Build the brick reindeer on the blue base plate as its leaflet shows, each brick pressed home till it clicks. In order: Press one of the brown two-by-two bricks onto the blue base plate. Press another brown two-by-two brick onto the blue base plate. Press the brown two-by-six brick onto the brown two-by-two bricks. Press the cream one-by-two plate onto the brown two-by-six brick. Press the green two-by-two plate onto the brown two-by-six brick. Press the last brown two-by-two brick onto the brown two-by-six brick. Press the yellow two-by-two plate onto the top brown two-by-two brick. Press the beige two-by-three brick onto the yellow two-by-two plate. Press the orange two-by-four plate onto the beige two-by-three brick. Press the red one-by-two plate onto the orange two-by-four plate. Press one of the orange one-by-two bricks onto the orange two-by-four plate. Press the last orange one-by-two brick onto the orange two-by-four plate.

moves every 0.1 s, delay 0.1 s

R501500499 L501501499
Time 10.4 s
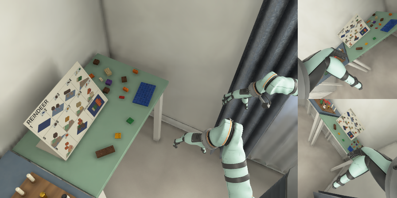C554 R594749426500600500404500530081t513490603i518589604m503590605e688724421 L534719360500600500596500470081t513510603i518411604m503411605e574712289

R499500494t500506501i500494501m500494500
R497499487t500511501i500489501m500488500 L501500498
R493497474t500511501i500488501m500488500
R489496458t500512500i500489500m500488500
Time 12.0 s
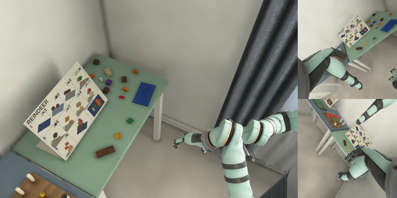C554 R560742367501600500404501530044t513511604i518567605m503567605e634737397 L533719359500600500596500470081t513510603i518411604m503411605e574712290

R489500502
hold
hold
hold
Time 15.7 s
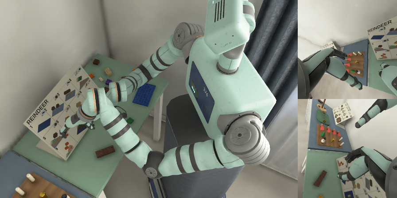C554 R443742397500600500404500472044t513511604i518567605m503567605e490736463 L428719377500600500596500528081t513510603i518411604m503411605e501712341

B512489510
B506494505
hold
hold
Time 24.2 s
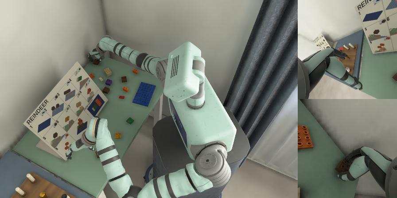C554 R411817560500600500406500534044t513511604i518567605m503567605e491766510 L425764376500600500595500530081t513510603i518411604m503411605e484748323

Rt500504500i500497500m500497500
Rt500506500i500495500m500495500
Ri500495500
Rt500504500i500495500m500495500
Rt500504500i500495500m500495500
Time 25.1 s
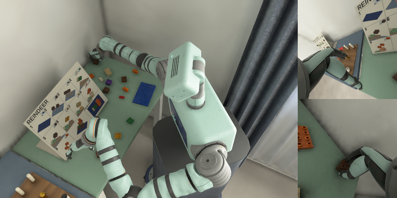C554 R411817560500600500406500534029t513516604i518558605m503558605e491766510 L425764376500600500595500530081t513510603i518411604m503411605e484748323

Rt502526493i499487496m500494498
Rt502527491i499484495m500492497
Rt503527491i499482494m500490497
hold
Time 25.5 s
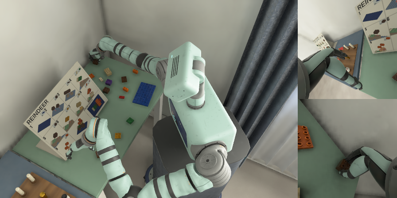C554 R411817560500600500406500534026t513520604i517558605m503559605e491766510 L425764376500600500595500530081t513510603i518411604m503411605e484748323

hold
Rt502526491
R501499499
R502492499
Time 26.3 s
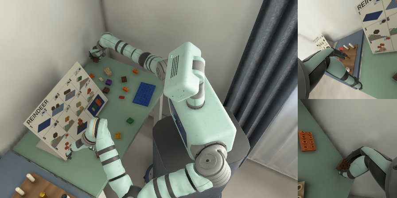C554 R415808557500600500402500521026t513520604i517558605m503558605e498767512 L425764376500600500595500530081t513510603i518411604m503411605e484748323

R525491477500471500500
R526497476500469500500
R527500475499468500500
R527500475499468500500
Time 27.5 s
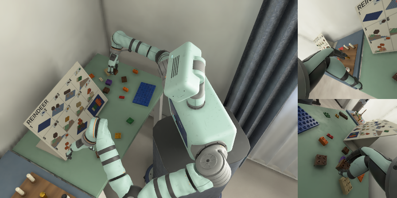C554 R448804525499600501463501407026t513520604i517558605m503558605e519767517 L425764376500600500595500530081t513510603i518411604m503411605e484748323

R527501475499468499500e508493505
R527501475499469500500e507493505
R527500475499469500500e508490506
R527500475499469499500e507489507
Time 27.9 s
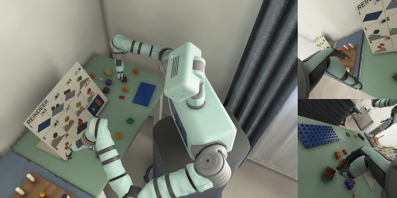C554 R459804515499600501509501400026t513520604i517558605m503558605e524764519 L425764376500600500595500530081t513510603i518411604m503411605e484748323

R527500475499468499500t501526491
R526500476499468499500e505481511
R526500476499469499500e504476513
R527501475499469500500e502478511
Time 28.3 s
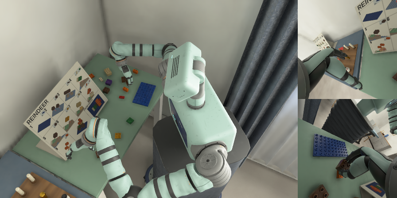C554 R470804504499600501554501416026t513520604i517558605m503558605e527757522 L425764376500600500595500530081t513510603i518411604m503411605e484748323

R527501475499469500500e500480509
R527501475500469499500e497482508
R526502476500470499500e495487506
R523506479499473500500e494491504
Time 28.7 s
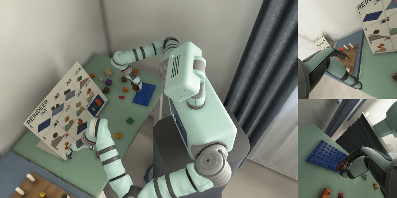C554 R481804493499600501586501449026t513520604i517558605m503558605e527751525 L425764376500600500595500530081t513510603i518411604m503411605e484748323

R519511483499477500500e493495502
R512513489499486499500e495503499
R506513494499495499500
R503509498500499500500
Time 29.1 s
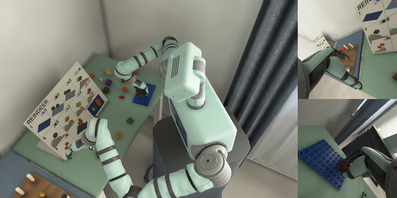C554 R486809488500600500595500470026t513520604i517558605m503558605e526753525 L425764376500600500595500530081t513510603i518411604m503411605e484748323

hold
R501500499
hold
R501501499
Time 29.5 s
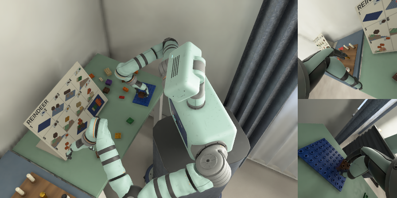C554 R486810488499600500595501470026t513520604i517558605m503558605e526753525 L425764376500600500595500530081t513510603i518411604m503411605e484748323

R502504500
R503507501
R504508501
R504507500
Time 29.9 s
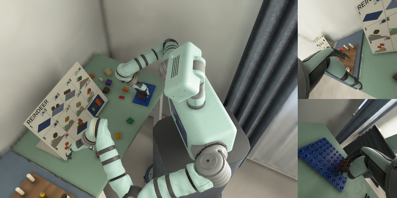C554 R487812489499600500595500470026t513520604i517558605m503558605e527755524 L425764376500600500595500530081t513510603i518411604m503411605e484748323

R503506500
R502505499
R501504499
R501504500
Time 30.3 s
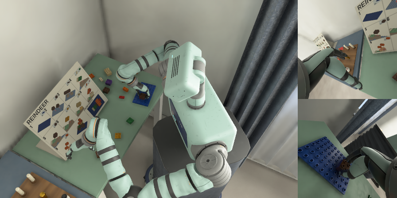C554 R488814488499600500595501470026t513520604i517558605m503558605e528756523 L425764376500600500595500530081t513510603i518411604m503411605e484748323

hold
hold
R501502500
R501504500
R501506500
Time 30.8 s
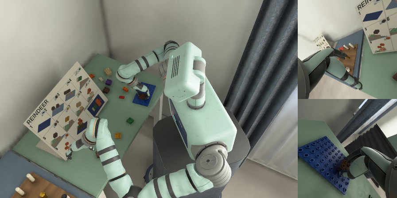C554 R488815489499600500595501470026t513520604i517558605m503558605e528757523 L425764376500600500595500530081t513510603i518411604m503411605e484748323

R501506500
R501506500
R501506500
R501506500
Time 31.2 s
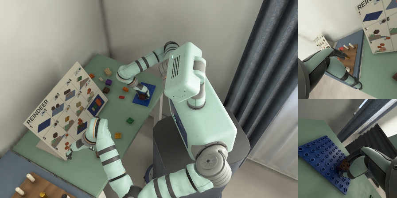C554 R488816489499600500595501470026t512520604i517558605m503558605e528757522 L425764376500600500595500530081t513510603i518411604m503411605e484748323

hold
R501506500
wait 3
R500501500t500514497i500491498m500495499
R500501500500501499500t500501500i500499500m500499500
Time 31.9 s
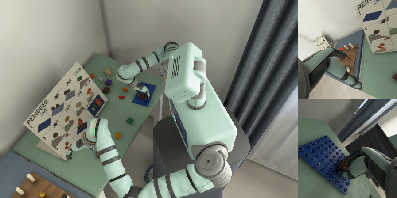C554 R488815489499600500595501470026t512519604i517558605m503558605e528757522 L425764376500600500595500530081t513510603i518411604m503411605e484748323

Rt500499500i500501500m500501500
Rt500499500i500501500m500501500
Rt500498500i500502500m500502500
Rt500498500i500502500m500503500
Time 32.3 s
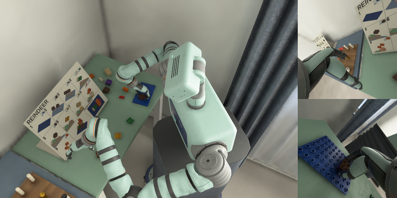C554 R488816489500600500595500469031t512517605i517560605m503560605e528757523 L425764376500600500595500530081t513510603i518411604m503411605e484748323

Rt500492500i500508500m500508500
R501499499t500494500m501506500
R500493500i501505500
R498486503500501500500
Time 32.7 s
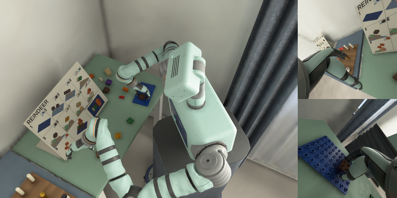C554 R487814489500600500595500469044t512511605i517567605m503567605e527756523 L425764376500600500595500530081t513510603i518411604m503411605e484748323

R491481511500510500500
R482479521500521500500
R477486528500527500500e498487505
R474493531500529500500e497495502
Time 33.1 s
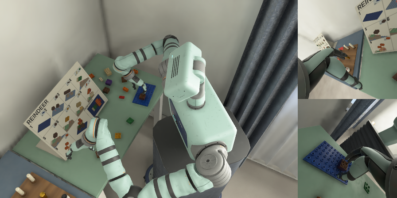C554 R480806497500600500584500445044t512511605i518568605m504567605e527749526 L425764376500600500595500530081t513510603i518411604m503411605e484748323

R473496532501530500500e494498501
R472497532501530500500e492498501
R472498532501530500500e490500500
R473498531501530500500
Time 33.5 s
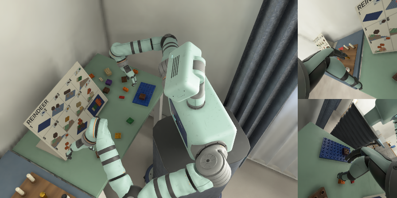C554 R468804512501600499551499414044t512511605i518568605m504567605e523749526 L425764376500600500595500530081t513510603i518411604m503411605e484748323

R476500528501527500500
R480504524501523501500
R487507516501515501500
R494509507501507500500
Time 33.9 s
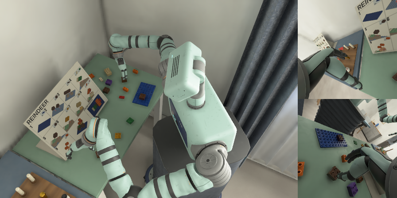C554 R459805522501600499519499402044t512511605i518568605m504567605e519750526 L425764376500600500595500530081t513510603i518411604m503411605e484748323

R499507502
hold
hold
hold
hold
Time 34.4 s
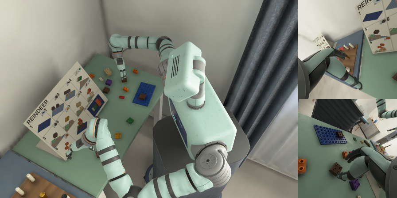C554 R458807523501600500517499401044t512511605i518568605m504567605e519751525 L425764376500600500595500530081t513510603i518411604m503411605e484748323

R502513500500500501500
R504524500500499502500
R503523499
R502516499501500500500
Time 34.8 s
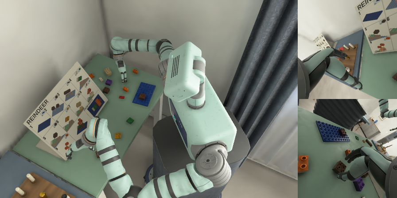C554 R459815523500600499518499402044t512511605i518568605m504567605e518756523 L425764376500600500595500530081t513510603i518411604m503411605e484748323

R501508499
hold
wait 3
R502501500
hold
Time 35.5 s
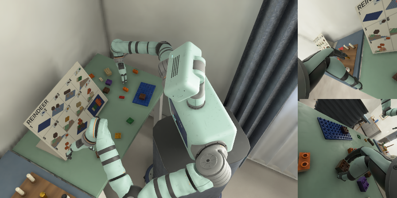C554 R459816523500600500518500402044t512511605i518568605m504567605e518757522 L425764376500600500595500530081t513510603i518411604m503411605e484748323

hold
hold
Rt501506500i500495500m500495500
hold
Rt500506500i500495500m500495500
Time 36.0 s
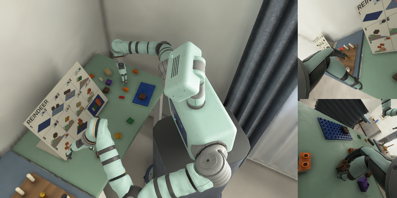C554 R459817523500600500518500402037t513514605i518564605m504564605e518757522 L425764376500600500595500530081t513510603i518411604m503411605e484748323

Rt500505500i500495500m500495500
Rt500504500i500495500m500495500
Rt500504500i500495500m500495500
Rt500501500i500499500m500499500
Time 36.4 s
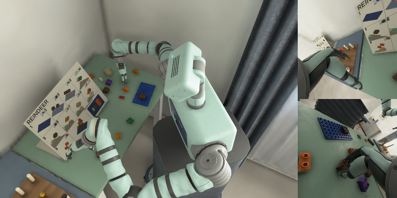C554 R459817523500600500518500402029t513517605i518559606m504559606e518757522 L425764376500600500595500530081t513510603i518411604m503411605e484748323

Rt501511498i500494499m500497499
Rt502521494i499488497m500494498
Rt502528490i499483494m500491496
hold
Rt502527491i500481494m500489497
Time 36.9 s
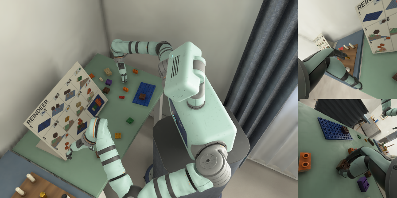C554 R459817523500600500518500402026t513520604i517559605m503559605e518757522 L425764376500600500595500530081t513510603i518411604m503411605e484748323

Rm500489497
hold
hold
R502492499
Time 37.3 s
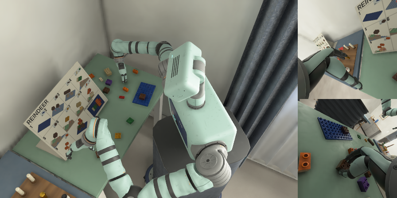C554 R459817523500600500518500402026t513520605i518558605m503558605e518757522 L425764376500600500595500530081t513510603i518411604m503411605e484748323

R504484498500498500500
R511477494500490501500
R521475489500481500500
R528483484500474500500
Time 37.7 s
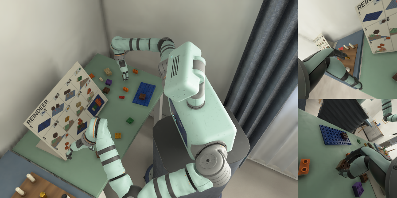C554 R464807520500600501532501405026t513520605i518558605m503558605e523750526 L425764376500600500595500530081t513510603i518411604m503411605e484748323

R533493481499470500500e514489504
R535499480499469499500e514493502
R536501480499469499500e515494501
R536502480499469499500e515493501
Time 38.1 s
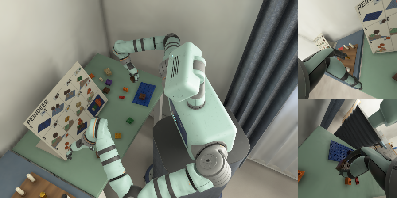C554 R478805512499600501571501429026t513520605i518558605m503558605e530747527 L425764376500600500595500530081t513510603i518411604m503411605e484748323

R535503480499469499500e514496500
R530507483500472500500e512499499
R524512486499476500500e505497500
R515514491499485499500e501499500
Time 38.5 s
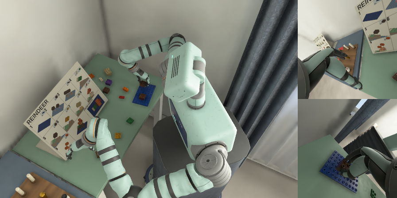C554 R491808505499600500594501465026t513520605i518558605m503558605e536747526 L425764376500600500595500530081t513510603i518411604m503411605e484748323

R508513496
R503508499500499500500
hold
R501501499
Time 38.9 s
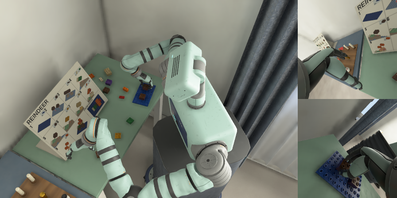C554 R493812504500600500595500470026t513520605i518558605m503558605e536749525 L425764376500600500595500530081t513510603i518411604m503411605e484748323

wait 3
R501503500
R501505500500500499500
R501505499
R501505499
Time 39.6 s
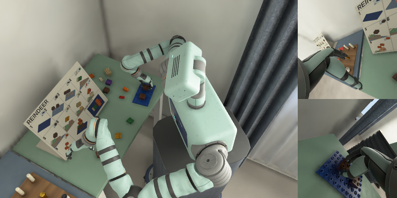C554 R493813504501600500595499470026t513520605i518558605m503558605e536750525 L425764376500600500595500530081t513510603i518411604m503411605e484748323

R501504500
R501504500
hold
hold
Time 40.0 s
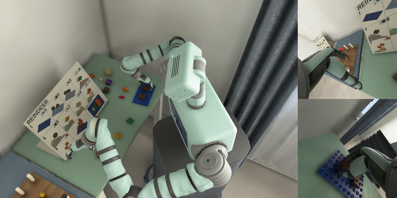C554 R493814504501600500595499470026t513520605i518558605m503558605e536751524 L425764376500600500595500530081t513510603i518411604m503411605e484748323

hold
R501504500
R501506500
R501507499
R501506499
